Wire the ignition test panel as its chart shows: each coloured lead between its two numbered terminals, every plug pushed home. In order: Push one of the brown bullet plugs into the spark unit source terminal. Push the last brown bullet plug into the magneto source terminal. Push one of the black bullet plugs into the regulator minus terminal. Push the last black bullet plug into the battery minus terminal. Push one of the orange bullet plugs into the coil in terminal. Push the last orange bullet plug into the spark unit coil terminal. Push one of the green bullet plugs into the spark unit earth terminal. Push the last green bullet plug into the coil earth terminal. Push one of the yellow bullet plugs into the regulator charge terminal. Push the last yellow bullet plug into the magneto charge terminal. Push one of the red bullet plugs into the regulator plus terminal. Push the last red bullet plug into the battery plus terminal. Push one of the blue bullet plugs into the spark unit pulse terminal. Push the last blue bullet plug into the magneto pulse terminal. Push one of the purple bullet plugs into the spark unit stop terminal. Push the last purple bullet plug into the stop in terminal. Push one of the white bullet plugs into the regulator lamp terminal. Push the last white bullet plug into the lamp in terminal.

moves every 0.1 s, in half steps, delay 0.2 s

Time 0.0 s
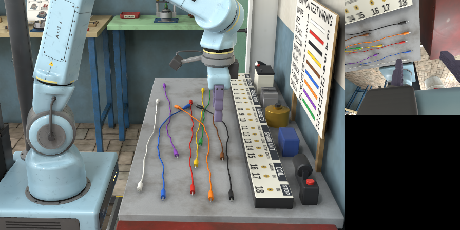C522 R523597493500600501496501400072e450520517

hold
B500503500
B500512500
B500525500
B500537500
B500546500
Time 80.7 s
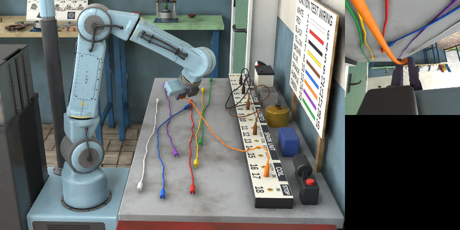C522 R505636621474577558414508450011e443568587

R525464439481484472500
R525470439480484474500
R527472435482482475500
R527476435482482475500
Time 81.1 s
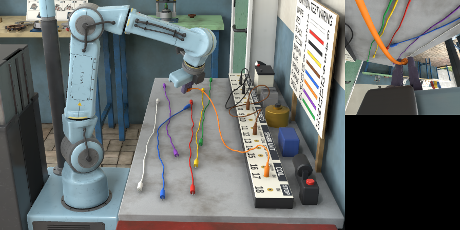C522 R510627609485589543424518437011e438567584

R527476435481484472500
R527476435481484472500
R528476434481482472500
R527476435482482475500
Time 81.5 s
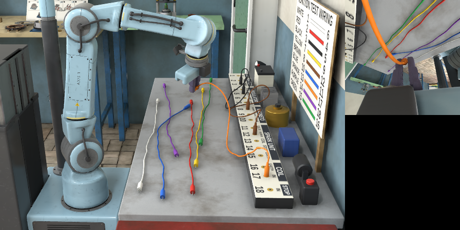C522 R516621595499596529438522425011e435567582

R526474434483484473500
R527478435481484472500
R528478434481484472500
R530482434482484475500
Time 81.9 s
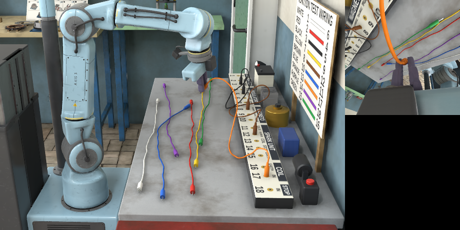C522 R522616580516597517453523414011e433566580

R528486434482484475500
R530492434481484472500
R535502437481482472500
R541514443483482473500
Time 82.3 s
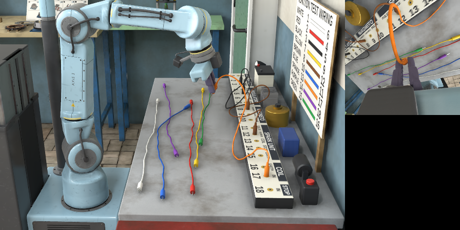C522 R529612565534594507469518407011e432566579

R551526455483484473500
R555536468481484472500
R559544483481484472500
R558550492484484474500
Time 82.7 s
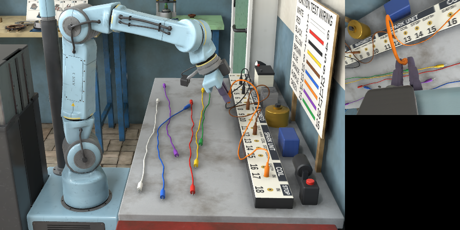C522 R539616554552585500485509402011e434566578

R559556495489490483500
R558560497494496490500e568512522
R545554501
R529542501
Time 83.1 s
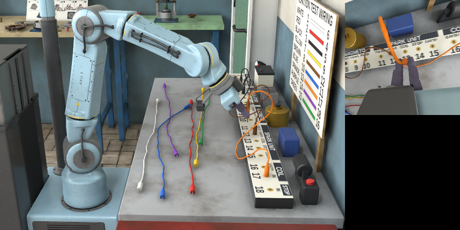C522 R552627552565576497496500400011e443567581

R513530500
R504518502
R499508502
hold
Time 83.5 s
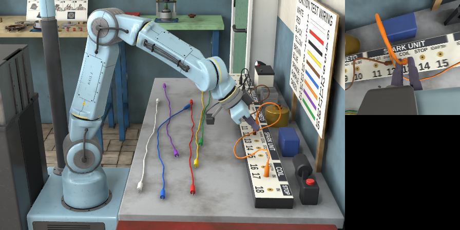C522 R557635552566575497496500400011e452570583

hold
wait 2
R502508501
R504516502
R502518501
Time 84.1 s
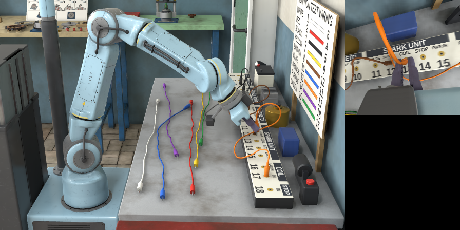C522 R557636552566575497496500400011e453570583

R500514500
R500512500
R499512502
R500510500
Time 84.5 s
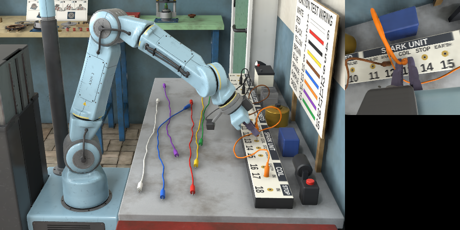C522 R558639552566575497496500400011e454570583

R502512501
hold
hold
hold
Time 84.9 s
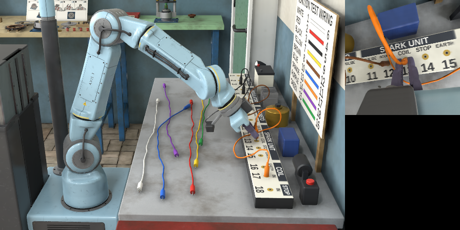C522 R557641552566575497496500400011e455570583

hold
R502508501
R502514501
R502520501
R502526501
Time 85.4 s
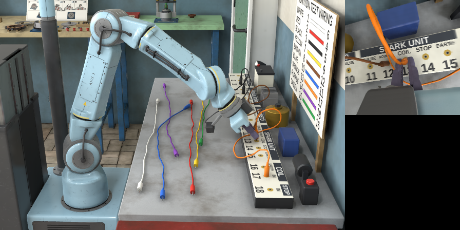C522 R557641552566575497496500400011e455570583

R502528501
R502530501
hold
hold
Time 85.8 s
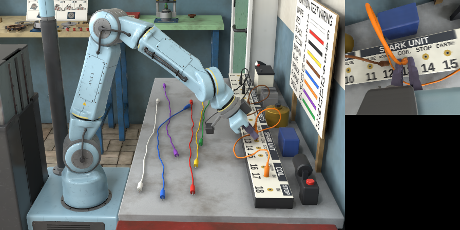C522 R557641552568573497496499400011e454570582

R502532501
hold
R502534501
R502536501
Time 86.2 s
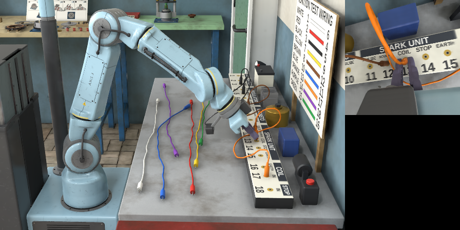C522 R557641552568573497496500400011e454570582

hold
hold
hold
R504518502501500514500
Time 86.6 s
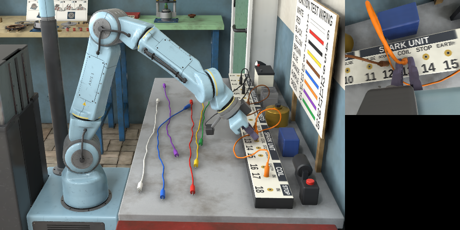C522 R557642552568573497496499400011e454570582

R504508500502500522500
hold
R502512501
R502518501
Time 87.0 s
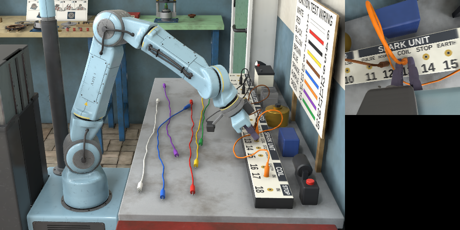C522 R558642552561579497496500400011e456571584

R502522501
R502524501
hold
hold
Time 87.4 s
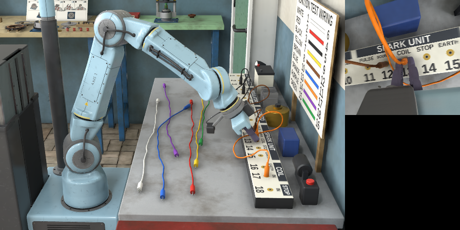C522 R558643552562578497496500400011e457571584

R502510501
R502504501
R502500501
R502498501
hold
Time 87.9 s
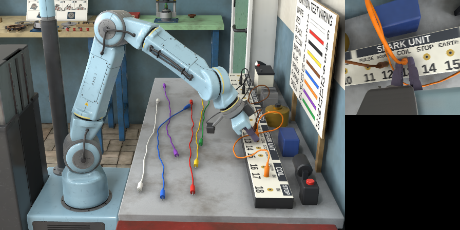C522 R558643552562579497496500400011e457571584

hold
R502498501500500500510
hold
hold
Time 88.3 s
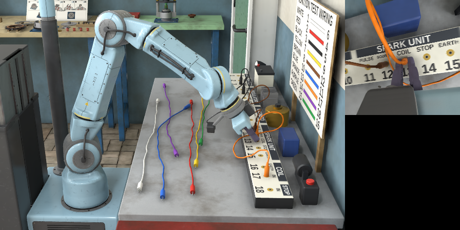C522 R558643552561579497496500400011e458571584

hold
R499500502
R497500505
R491498504
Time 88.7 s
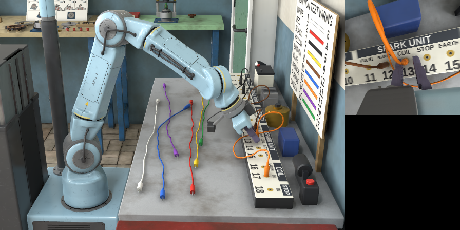C522 R558643552561579497496500400021e458571584

R480492503
R470476502
R458456503
R455450504496496503500
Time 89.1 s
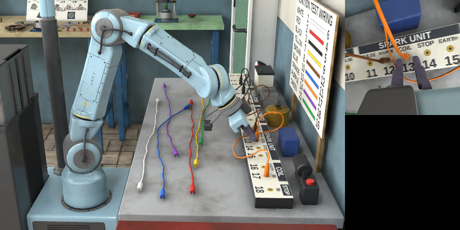C522 R555642553561579497496500400021e455570584

R460452504490488511500
R470462502486482518500
R475470500483480520500
R479476500480478521500
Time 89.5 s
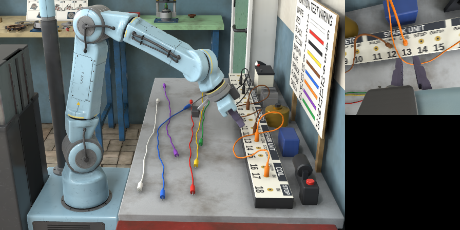C522 R546631554557582497502495400021e443568582

R478476502480478521500
R478478504482478522500
R477480506482478522500
R476482508480480521500
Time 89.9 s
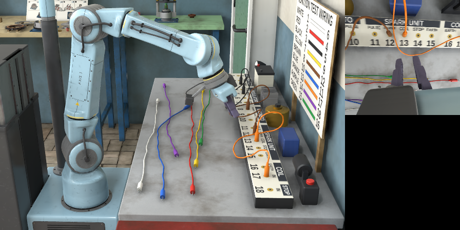C522 R540626554544589493520482404021e441567581

R473482508480480521500
R474486511482478522500
R475490514482478522500
R474494516479478523500
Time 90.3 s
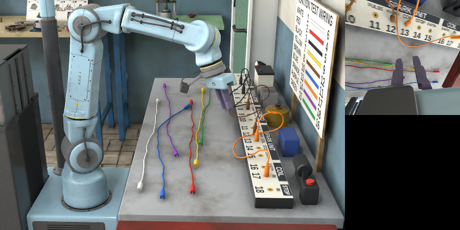C522 R535621556531594485539473412021e439567581

R473498517479478523500
R474502520482478522500
R474504520482478522500
R475506521482478522500
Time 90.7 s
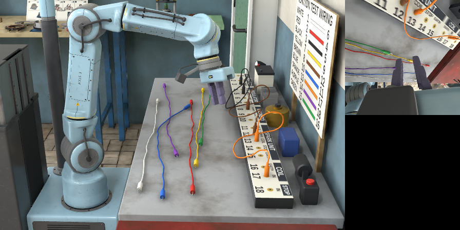C522 R529620559519595475558468425021e438567582

R478510520480478521500
R478512520480478521500
R478514520482478522500
R479516518482478522500
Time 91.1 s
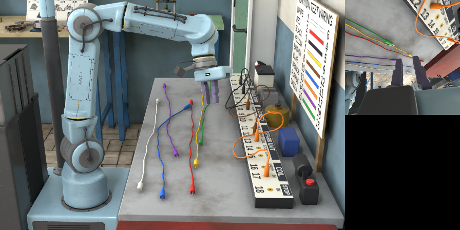C522 R523622563509592463574469441021e437567583

R482520518480480521500
R483522516480478521500
R485524515482478522500
R487526511482478522500
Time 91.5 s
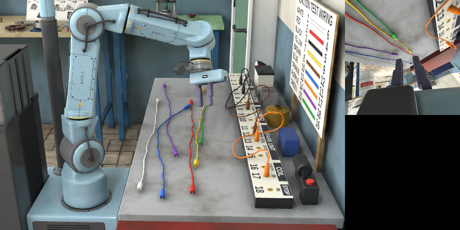C522 R519626568502587451587475459021e438567584

R490528511480478521500
R492530507481480519500
R495532504482478522500
R496530503483480520500
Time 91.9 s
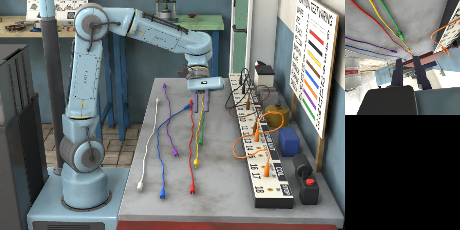C522 R516632570498579438596485477021e440567587

R497526501484482518500
R498526499486484513500
R500526500492490507500
R500520500497496505500
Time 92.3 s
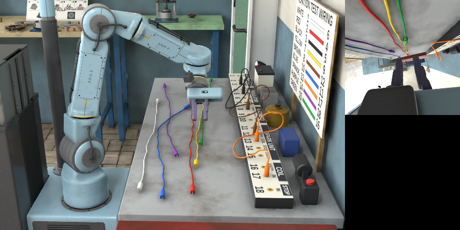C522 R515638570497569428600498493021e444568591

R500510500
R500504500500500500500
hold
hold
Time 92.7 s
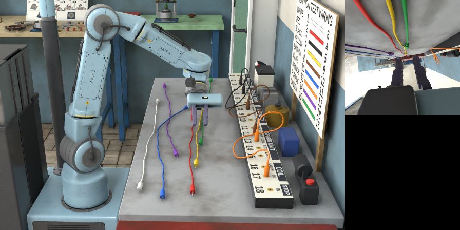C522 R515641570497567426600501496021e446569593

hold
R501510485500504500500
R503520468500510500500
R504526459500512500500e523508512
R503526461500512500500
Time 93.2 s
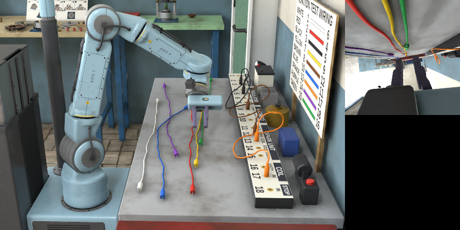C522 R516643568495567426600500494021e447569593

R502524474
R502520488
R505510496
R511504497
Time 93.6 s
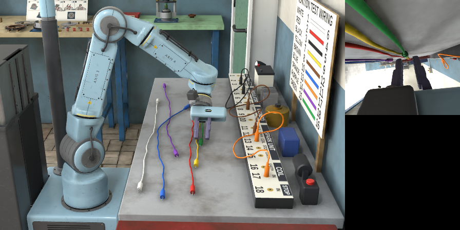C522 R516648561490567427599501487021e452571595

R510502498
R510504498
R507506499
R502508501
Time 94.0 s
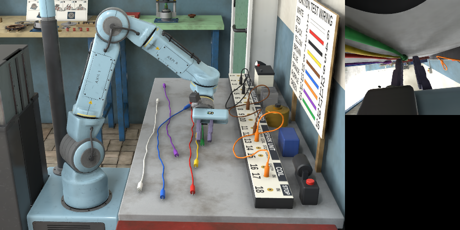C522 R518650560490567427599500487021e454571596

R499508502
R500506500
hold
hold
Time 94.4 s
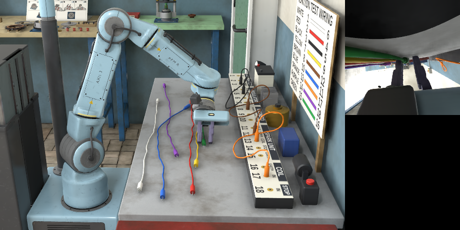C522 R519651560490567426599500487021e455572597

R500506500500500500490
R500506500500500500490
R500506500502500501481
hold
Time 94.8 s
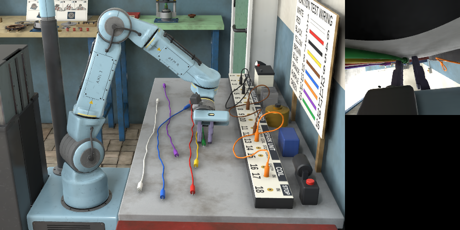C522 R519651560490567426599500487014e456572597

hold
hold
hold
hold
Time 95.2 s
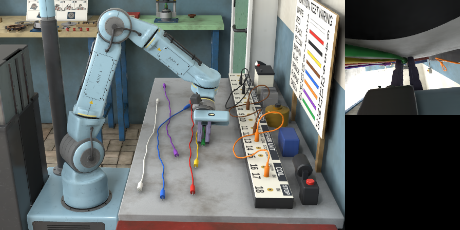C522 R519651560491567426599500487011e456572597

R500496500
R501482498
R500466496503504495500
R501460494509512487500
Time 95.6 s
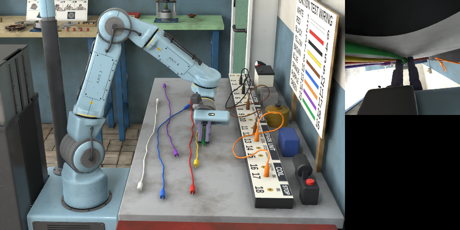C522 R519650560490567427599501487011e455572597

R504460493516518482500
R505460491518520478500
R505460491519520476500
R505460491519520476500
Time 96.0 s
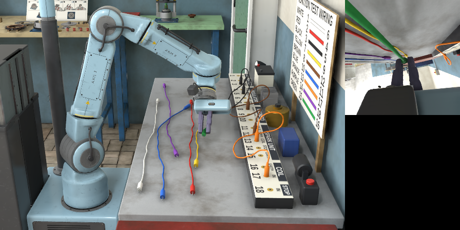C522 R519642559491574434597492477011e451570593

R506462489519522476500
R505462487519522476500
R507464483519520476500
R510466481519520476500
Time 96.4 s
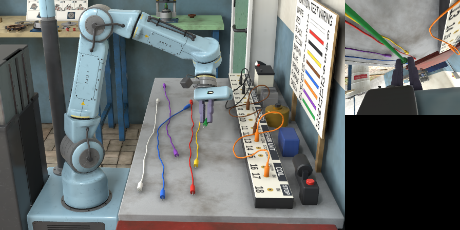C522 R521633557496585447589479460011e445568587

R511468479521522477500
R512472477521522477500
R513474471519522476500
R514476469519520476500
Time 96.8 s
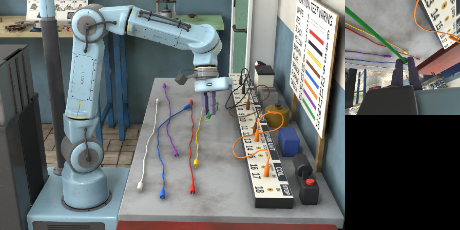C522 R523625553504592461577472442011e441567583

R514480469519520476500
R515480467520522474500
R518482466519522476500
R519486465519520476500
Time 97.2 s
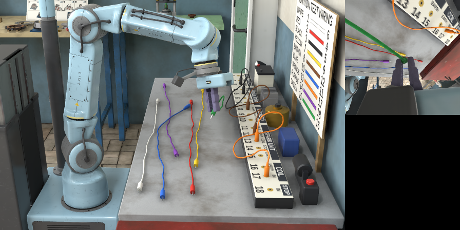C522 R526620546516595473560469427011e439567581

R520490466520520474500
R522490466520522474500
R526494468519522476500
R529498470519522476500
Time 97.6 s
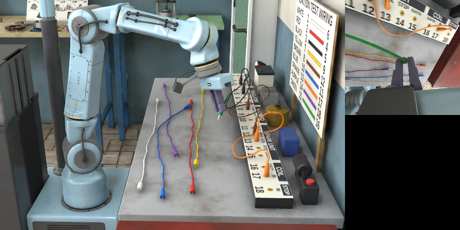C522 R530617538530594484542472414011e440567580

R530504473519520476500
R534510479519520476500
R533514484519522476500
R533518488519522476500
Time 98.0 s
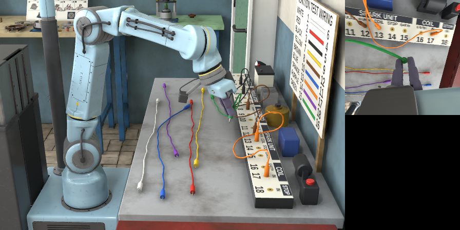C522 R537618532544589492523480405011e444568579

R534522491520522474500
R534524495520522474500
R539532498516518479500
R550544499509510487500
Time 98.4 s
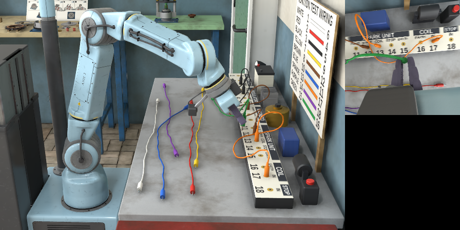C522 R545622530559580497504493400011e448569578

R550552499505504494500
R537548499
R519536499e531510505
R509524500
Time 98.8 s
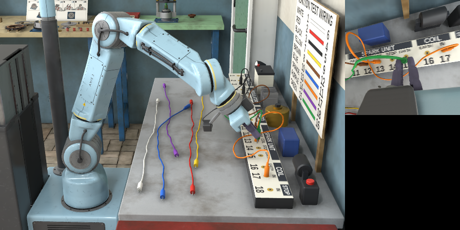C522 R555631529566575498496500400011e457571578

R504512502
R500504500
hold
hold
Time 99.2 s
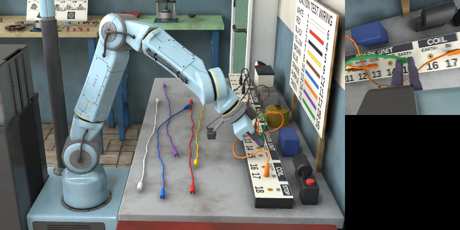C522 R557636529566575498496500400011e462573578

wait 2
R500506500
R500512500
R500514500
R500512500
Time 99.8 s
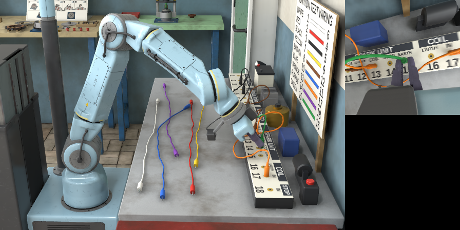C522 R557637529566575498497500400011e462573578

R500512500
R500510500
R502510501
R500512500
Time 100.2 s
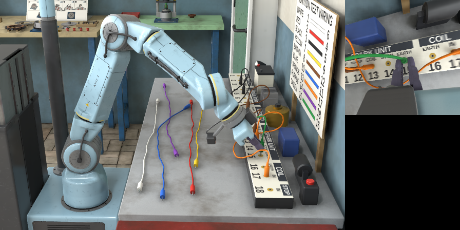C522 R557639529566575498497500400011e463573578

R500510500
hold
hold
hold
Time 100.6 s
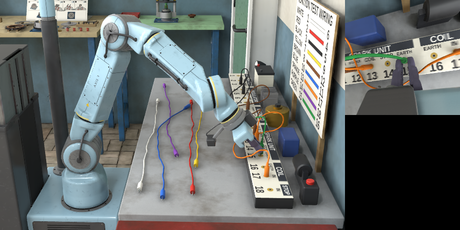C522 R557641530566575498497500400011e463573578

R500508500
R500514500
R500520500
R501524498
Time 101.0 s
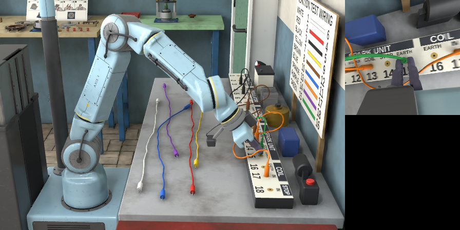C522 R557641530566575498496500400011e463573578

R501524498
hold
hold
R502510501500502504500
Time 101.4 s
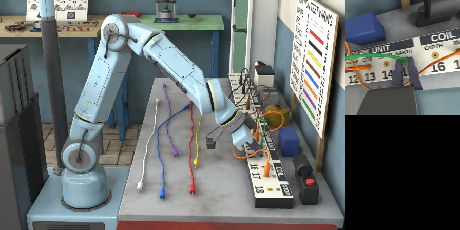C522 R557643530567574498497500400011e463573577

R500504500
R500500500
R501498498
hold
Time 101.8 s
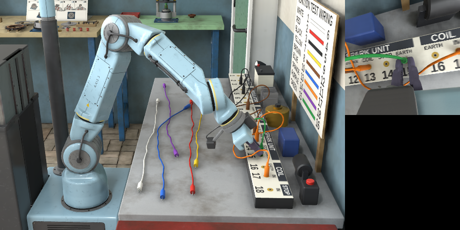C522 R557643530566575497496500400011e463573577

hold
R500498500500500500510
hold
hold
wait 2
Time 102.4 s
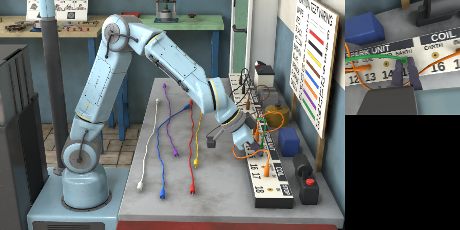C522 R557643530565576497496500400011e464574577

hold
hold
hold
R499500502
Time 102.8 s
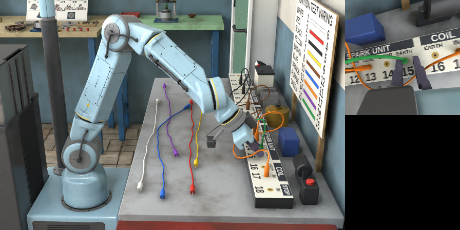C522 R557642530566575497496500400021e464573578

R498500504
R491496504
R482490504
R469476504
R455458504
